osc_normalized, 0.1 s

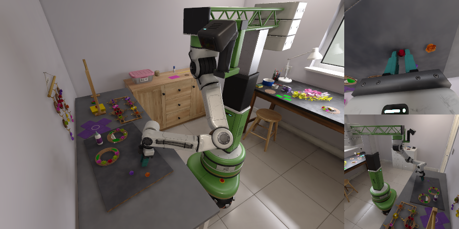R 722 -28 30, 28 -8 -96, 27 96 0, 21. Base. Camera 945 530 727, -51 -66 -55, -78 62 -2

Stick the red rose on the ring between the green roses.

[-0.005, -0.062, 0.054, 0.001, 0.007, -0.035, 0.57, 0.000, 0.000, 0.000]
